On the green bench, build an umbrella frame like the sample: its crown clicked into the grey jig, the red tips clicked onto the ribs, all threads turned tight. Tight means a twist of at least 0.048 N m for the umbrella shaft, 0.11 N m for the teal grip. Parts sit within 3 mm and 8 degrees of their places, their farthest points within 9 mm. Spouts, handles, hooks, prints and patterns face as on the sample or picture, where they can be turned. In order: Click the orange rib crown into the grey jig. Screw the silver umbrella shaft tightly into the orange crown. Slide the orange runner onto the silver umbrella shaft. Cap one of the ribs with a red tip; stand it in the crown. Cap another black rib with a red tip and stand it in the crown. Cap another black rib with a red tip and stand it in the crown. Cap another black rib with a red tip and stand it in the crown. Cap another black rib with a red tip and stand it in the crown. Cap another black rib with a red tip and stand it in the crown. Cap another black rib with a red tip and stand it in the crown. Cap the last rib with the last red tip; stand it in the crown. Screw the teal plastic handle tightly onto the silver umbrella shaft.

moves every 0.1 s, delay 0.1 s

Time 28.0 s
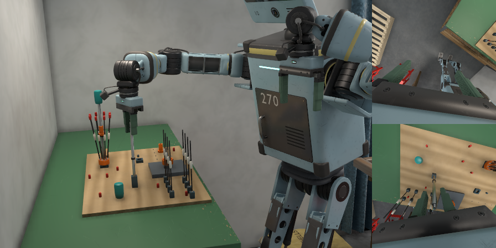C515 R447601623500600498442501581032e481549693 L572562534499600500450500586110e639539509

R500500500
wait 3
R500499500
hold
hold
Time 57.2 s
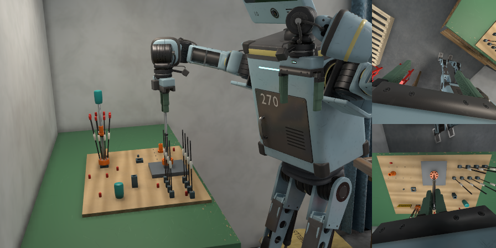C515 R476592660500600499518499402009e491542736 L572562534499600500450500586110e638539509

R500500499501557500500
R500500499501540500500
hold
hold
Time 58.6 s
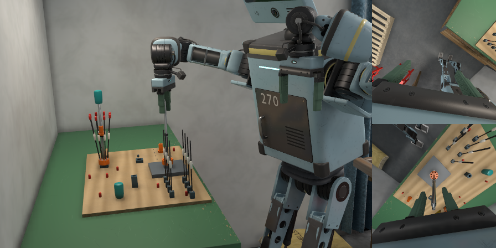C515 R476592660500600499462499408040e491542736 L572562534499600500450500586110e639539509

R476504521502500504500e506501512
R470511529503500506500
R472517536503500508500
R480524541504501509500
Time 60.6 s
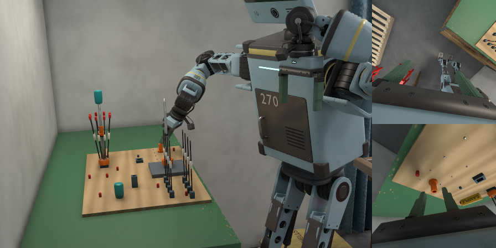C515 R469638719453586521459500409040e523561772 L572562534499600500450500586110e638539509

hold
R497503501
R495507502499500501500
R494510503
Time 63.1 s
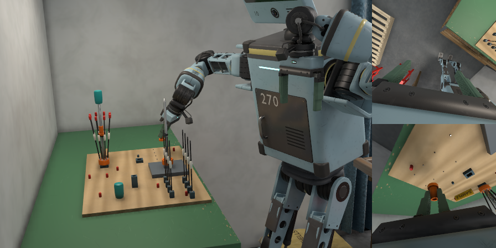C515 R467626712453586519461499408017e521560770 L572562534499600500450500586110e638539509

R500447472501496500500
R501448470500496500500
R502449468500496500500
R502450467500496500500
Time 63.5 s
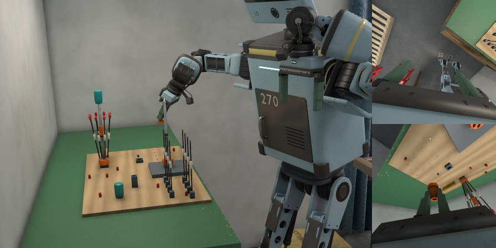C515 R468602699452586516467499406017e512557764 L572562534499600500450500586110e638539509

R502451466500496500500
R504455462500496500500e470475467
R507460456500496500500
R510465453
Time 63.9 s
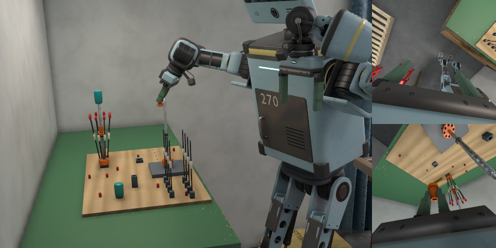C515 R470583682451586513473499404017e499547750 L572562534499600500450500586110e638539509

R511469452500498499500e475469452
R510475457e484466458
R509483466500499500500e493466467
R505496480e497481480
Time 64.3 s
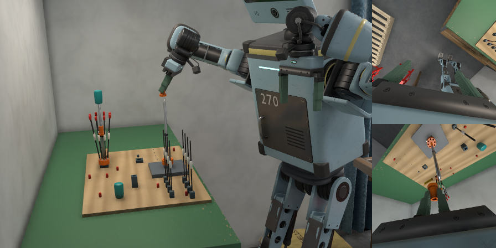C515 R474572663451586513475500403017e492532732 L572562534499600500450500586110e638539509

R502504491
R500505498
R500503500500499500500
hold
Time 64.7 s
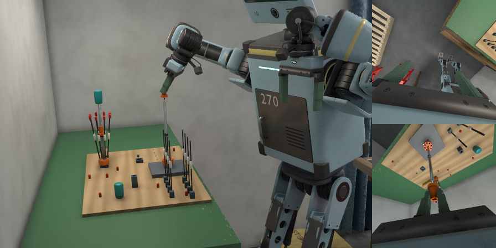C515 R475573661451586512476500403017e491531730 L571562534499600500450500586110e638539509

hold
hold
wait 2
R499502500
R499505499500501501500
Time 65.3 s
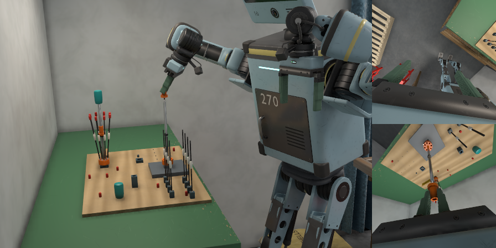C515 R475573661451586512476500403017e491532730 L572562534499600500450500586110e638539509

R500506499
R501506500
R500506500
R500506500
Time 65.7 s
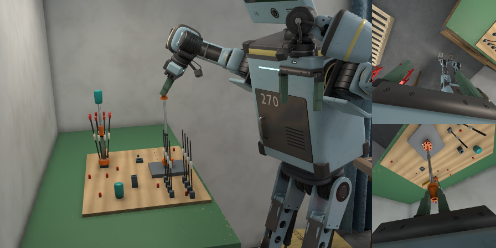C515 R475575661450586512475500403017e490533730 L572562534499600500450500586110e638539509

R500506500
R500505500
R500503500
hold
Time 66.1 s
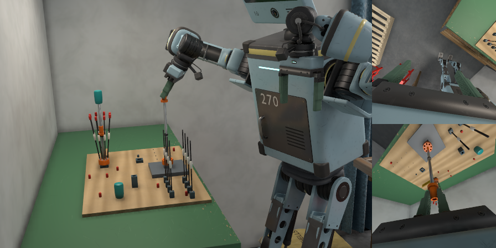C515 R475578661450586512475500403017e490534730 L572562534499600500450500586110e638539509

hold
R500509500
R500518500
R500525500
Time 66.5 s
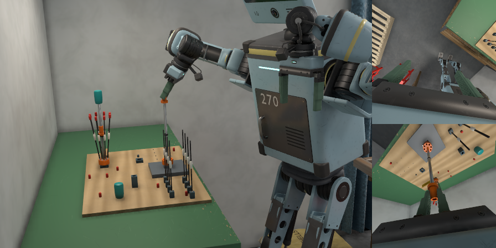C515 R475580661450586513475500403017e489535729 L572562534499600500450500586110e638539509

R500529500499500500500
R501532500e497511500
R501533500e497511499
R501531500e496513498
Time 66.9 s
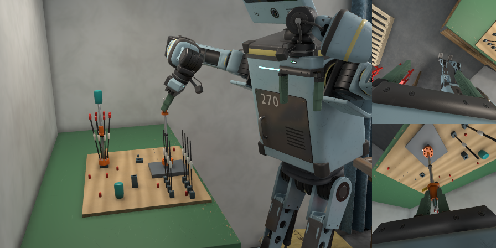C515 R475593661450586512475499403017e488541729 L572562534499600500450500586110e638539509

R500529500e497511498
R500526500
R500519499
R501515500
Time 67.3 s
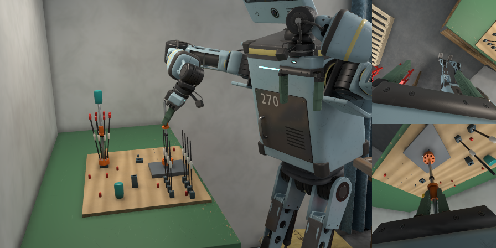C515 R475605661450586512475499403017e487545728 L572562534499600500450500586110e639539509

R500509500
R500505500
R500504500
hold
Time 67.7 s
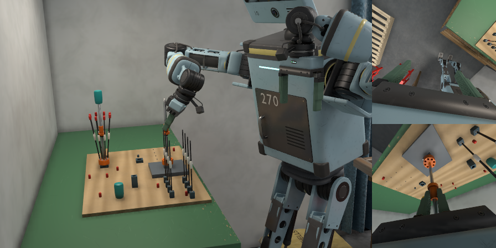C515 R475609661450586512475499403017e486546728 L572562534499600500450500586110e639539509

hold
hold
R500500500500500500500
hold
hold
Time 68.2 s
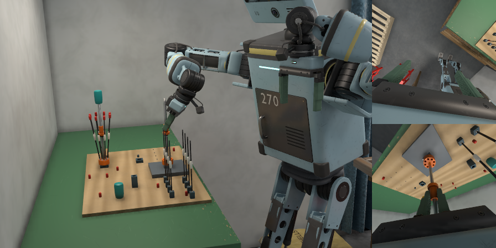C515 R475609661450586512475499403017e486547727 L572562534499600500450500586110e638539509

hold
R500500500500500500517
hold
hold
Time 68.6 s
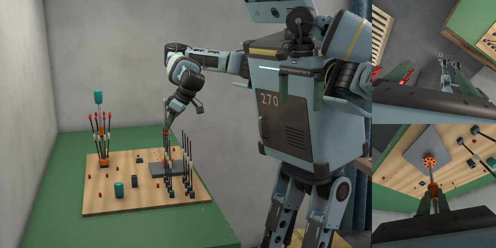C515 R475609661450586512475499403025e486547727 L572562534499600500450500586110e639539509

hold
hold
R504494499
R509487498500499499500
R513485499500499498500
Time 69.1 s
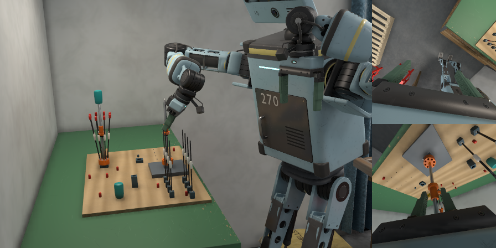C515 R475608661450586512475499403034e486546727 L572562534499600500450500586110e639539509

R515488501499500496500
R518498508498500491500
R521508517496500485500
R517517530496500482500
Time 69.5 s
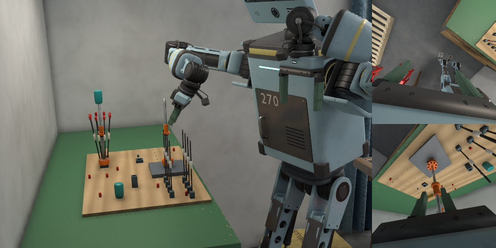C515 R482603661456589510475499403034e487544730 L572562534499600500450500586110e639539509

R510523539496500482500
R504527545496500483500
R499527548497500485500
R495528549498500488500
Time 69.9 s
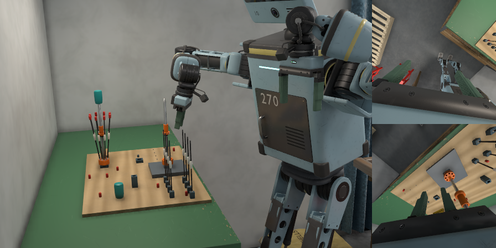C515 R487614680483599503475499403034e504555757 L572562534499600500450500586110e639539509

R493529548498500491500
R492529548498500494500
R491529548499500496500
R491529547500500497500
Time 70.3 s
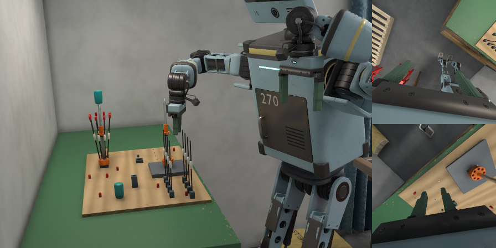C515 R484627701496600500475499403034e521560770 L572562534499600500450500586110e639539509

R491529545500500497500e526506515
R492525538500500498500e519506510
R493520529500499499500e513504506
R496515516
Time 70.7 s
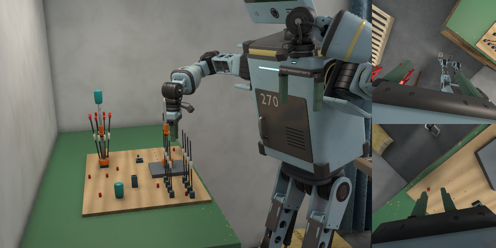C515 R480638719500600500475499403034e530562775 L572562534499600500450500586110e639539509

R500516506500500499500
R499509500
hold
hold
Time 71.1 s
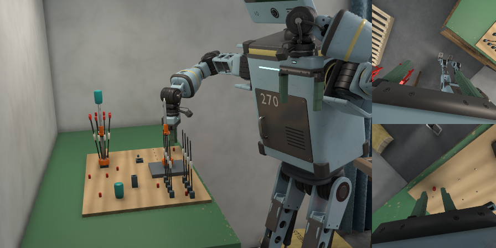C515 R480644722500600499476500403034e529562774 L572562534499600500450500586110e638539509

hold
hold
R500504500500500501487
R500509499500501501500
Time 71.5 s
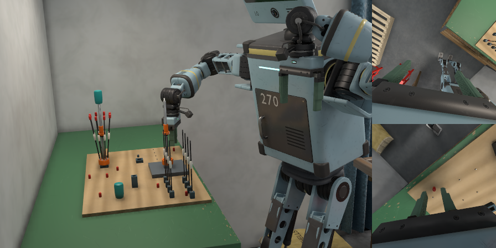C515 R480644722500600499476499403031e529562774 L572562534499600500450500586110e638539509

R500512499
R500513500
R500511501
R500507500
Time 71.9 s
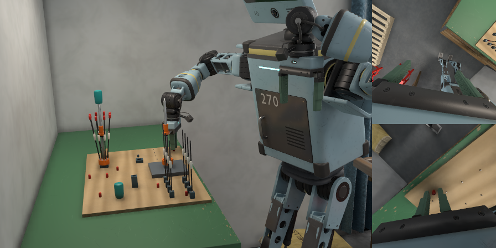C515 R480649722499600500475499403021e527561774 L572562534499600500450500586110e638539509

R500503500
R500501500
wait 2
R500500500500500500479
hold
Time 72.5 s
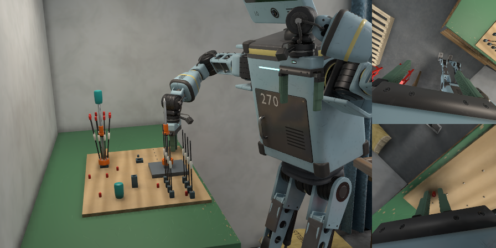C515 R480650722499600500475499403021e526561773 L572562534499600500450500586110e638539509

hold
hold
R500496499
R500488499
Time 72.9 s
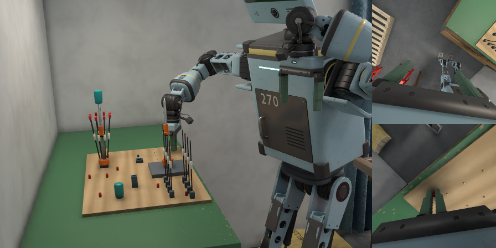C515 R480650722499600500475500403008e526561773 L572562534499600500450500586110e638539509

R502482492
R506480482
R509477470500501500500
R512472460
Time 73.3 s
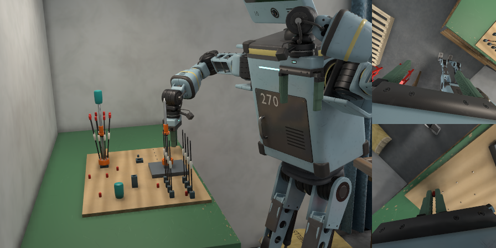C515 R481642717499600500475499403008e526561773 L572562534499600500450500586110e638539509

R514468454500502499500
R515467452500503499500
R514468451500503499500
R512469450500504500500e461487469
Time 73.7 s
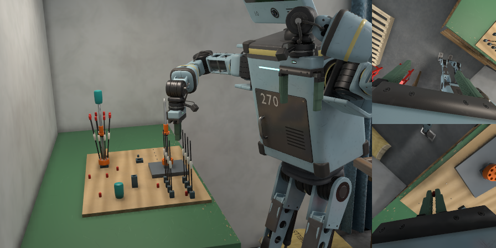C515 R487629696500600499471499404008e513559765 L572562534499600500450500586110e638539509

R510470449500504500500
R507470449500504499500
R506472448500504499500
R504472446500505500500
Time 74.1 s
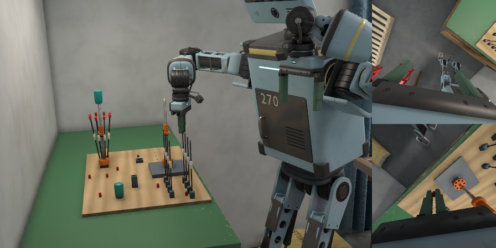C515 R491615674500600500466500406008e496551747 L572562534499600500450500586110e638539509

R502474446500504500500
R501474446499503499500e478478447
R501475446499502499500
R500475445499502500500
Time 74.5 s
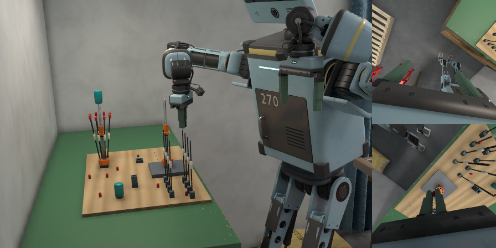C515 R492603650501600500460500408008e486542724 L572562534499600500450500586110e638539509

R500479450
R500482457
R500490470500501500500
R500501484
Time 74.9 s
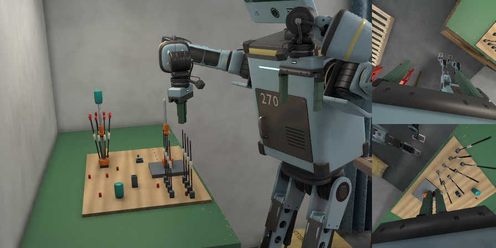C515 R492595631501600499459500409008e483538708 L572562534499600500450500586110e638539509

R500506495
R500504499
R500501500
hold
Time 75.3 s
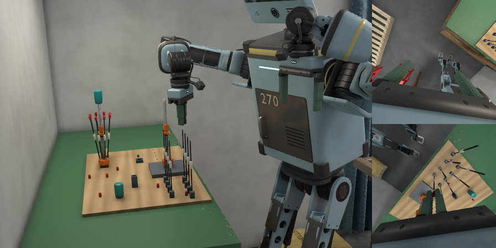C515 R492596627501600499458500409008e483538704 L571562534499600500450500586110e638539509

hold
hold
R500504501500500501500
R500507501
R500509500499500501500
